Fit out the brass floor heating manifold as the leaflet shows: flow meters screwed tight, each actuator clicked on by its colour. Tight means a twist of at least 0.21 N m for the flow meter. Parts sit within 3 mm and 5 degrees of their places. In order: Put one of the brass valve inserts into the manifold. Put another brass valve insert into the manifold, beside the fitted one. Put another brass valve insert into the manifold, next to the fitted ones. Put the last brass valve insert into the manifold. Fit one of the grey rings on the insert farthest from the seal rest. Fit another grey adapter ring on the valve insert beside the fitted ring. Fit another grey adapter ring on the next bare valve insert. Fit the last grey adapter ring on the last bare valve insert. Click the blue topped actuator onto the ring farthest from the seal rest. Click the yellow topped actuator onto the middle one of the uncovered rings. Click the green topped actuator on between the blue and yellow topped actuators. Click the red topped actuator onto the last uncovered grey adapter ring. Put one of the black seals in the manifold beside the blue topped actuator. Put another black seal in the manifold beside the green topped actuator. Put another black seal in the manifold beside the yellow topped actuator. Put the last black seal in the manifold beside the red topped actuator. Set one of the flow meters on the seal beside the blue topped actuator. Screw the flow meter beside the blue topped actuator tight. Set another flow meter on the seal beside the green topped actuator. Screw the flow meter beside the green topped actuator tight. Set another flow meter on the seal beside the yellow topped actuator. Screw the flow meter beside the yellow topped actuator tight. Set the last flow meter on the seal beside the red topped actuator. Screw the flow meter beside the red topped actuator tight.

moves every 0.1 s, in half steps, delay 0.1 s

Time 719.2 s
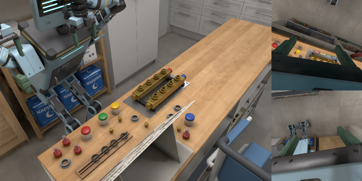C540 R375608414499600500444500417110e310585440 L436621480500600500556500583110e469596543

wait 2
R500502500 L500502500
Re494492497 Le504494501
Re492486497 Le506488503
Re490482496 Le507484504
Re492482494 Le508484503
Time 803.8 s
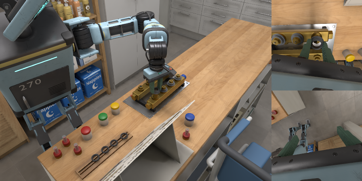C540 R339608336499600500420500440110e276561380 L519665435500600500416500446031e510612511

L500524500
L500524500
L500522500
L500520500
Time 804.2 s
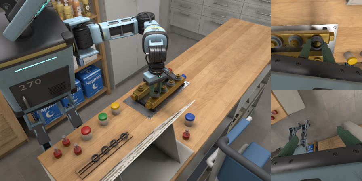C540 R339608336499600500420500440110e276561380 L519670435500600500416500446031e510613511

L500518500
L500512500
hold
L500502500
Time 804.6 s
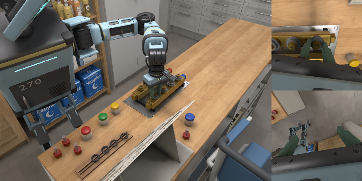C540 R339608336499600500420500440110e276561380 L519672435500600500416500446031e510614511

hold
L500502500500500500512
hold
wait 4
L508472494
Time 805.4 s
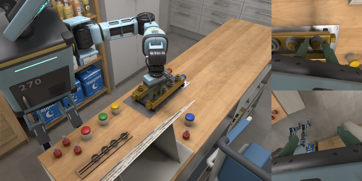C540 R339608336499600500420500440110e276561380 L519672435500600500416500446043e510614511

L520448484500500500510
L545450465e511474462
L567470449
L573488443
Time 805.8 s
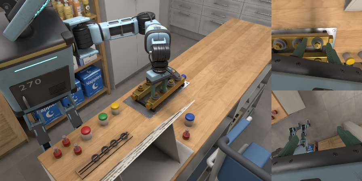C540 R339608336499600500420500440110e276560380 L528663428500600500416500446053e512610503

L571506445500498500500
L567512447
L565518449
L571526447
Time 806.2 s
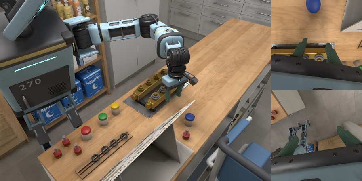C540 R339608336499600500420500440110e276560380 L543665417499600500416499445053e514610488

L573534443e499506408
L559540453500498498500
L538540471
L520526486
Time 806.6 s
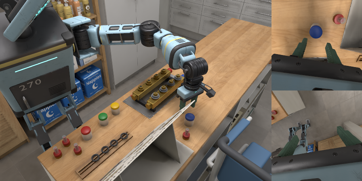C540 R339608336499600500420500440110e276561380 L555673407499600500417499444053e513612471

L508514496
L502504498
hold
hold
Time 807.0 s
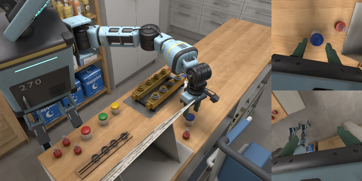C540 R339608336499600500420500440110e276561380 L556674406500600500417500444053e513613470

hold
L500528500
L500552500
L500554498
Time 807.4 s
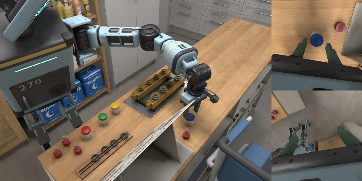C540 R339608336499600500420500440110e276561380 L556678406500600500417500444053e513615469

L500540498
L500522500
hold
hold
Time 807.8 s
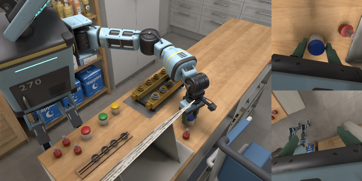C540 R339608336499600500420500440110e276561380 L556685406500600500417500444053e513618468

L500500500500500500460
L500500500500500500460
L500500500500500500460
L500500500500500500460
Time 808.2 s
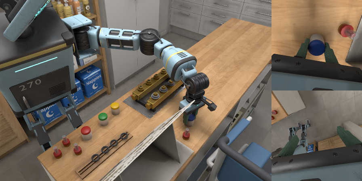C540 R339608336499600500420500440110e276561380 L556685406500600500417500444041e513618469

hold
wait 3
L500466506
L500430516
L497412540
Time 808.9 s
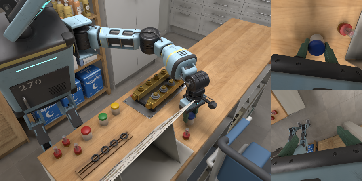C540 R339608336499600500420500440110e276561380 L557678408500600500417500444041e514615471

L493418566
L495434586
L494452600502502502500
L492466608
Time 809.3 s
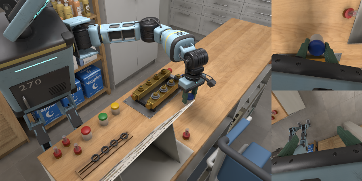C540 R339608336499600500420500440110e276561380 L555664425500600500417500445041e514610490

L490474610
L492484612
L492492612500502500500
L492496612
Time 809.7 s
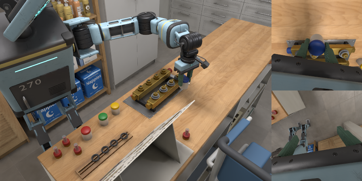C540 R339608336499600500420500440110e276561380 L553659452501600500416500446041e510612512

L492498610
L493500592
L495500568
L497500536
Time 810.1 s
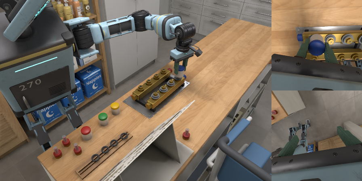C540 R339608337499600500420500440110e276561380 L552659469501600500416500446041e503616527

L500500514
hold
hold
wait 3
L500506500
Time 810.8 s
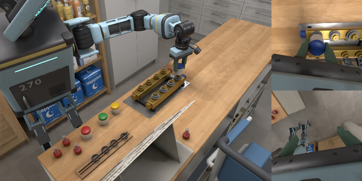C540 R339608336499600500420500440110e276561380 L552659471500600500416500446041e502616528

L498514500
L498518500
L500520500
L500522500
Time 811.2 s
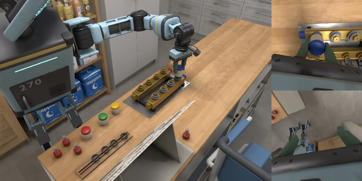C540 R339608336499600500420500440110e276561380 L552663471500600500416500446041e502617528

L500522500
L500514500
hold
hold
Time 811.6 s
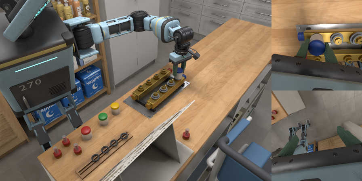C540 R339608336499600500420500440110e276561380 L552666471500600500416500446041e502617528

hold
L500506500
L500512500
L500516502
L500524502
